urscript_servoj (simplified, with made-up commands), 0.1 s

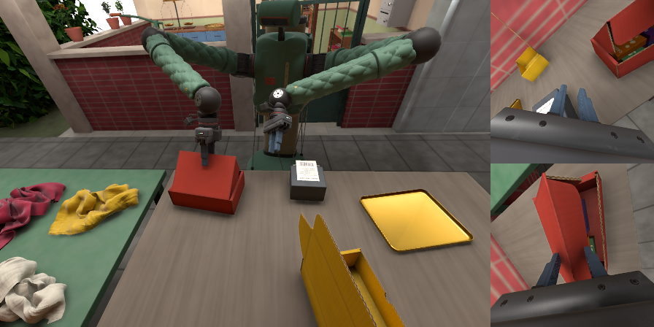R joints 120 32 -121 95 93 -62 -30, 902 -141 144, 40 0 -92, -92 -1 -40, 46. L joints 117 36 -117 121 43 -71 53, 803 82 153, 84 3 -54, -38 -68 -63, 22. Torso joints 459. Base. Camera 1466 176 635, -74 -23 -63, -25 97 -6
right: servoj([2.0982, 0.5640, -2.1200, 1.6571, 1.6281, -1.0764, -0.5279])
right: rq_move(149)
left: servoj([2.0443, 0.6243, -2.0384, 2.1078, 0.7546, -1.2386, 0.9242])
left: rq_move(203)
set_torso([0.459])
set_base([0.000, 0.000, 0.0000])

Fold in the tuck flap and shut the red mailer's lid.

right: servoj([2.1157, 0.5867, -2.1739, 1.7654, 1.4095, -0.9700, -0.3444])
right: rq_move(151)
left: servoj([2.1077, 0.6612, -2.1003, 2.1630, 0.7827, -1.2308, 0.7480])
set_torso([0.458])
set_base([0.000, 0.000, -0.0005])
